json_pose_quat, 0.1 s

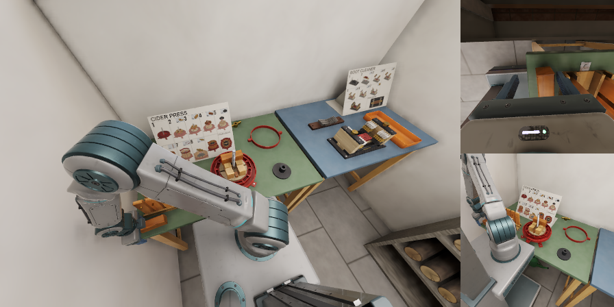R 241 443 35, 8 1 -100, 100 5 8, 79. Base. Camera -6 127 764, 57 -19 -80, -32 -95 0
{"arm": {"position": [0.241, 0.443, 0.035], "rotation": [0.025, 0.687, 0.726, 0.030], "gripper": 0.079}, "base": [0.000, 0.000, 0.000]}

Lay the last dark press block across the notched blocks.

{"arm": {"gripper": 0.039}, "base": [0.000, 0.000, 0.001]}
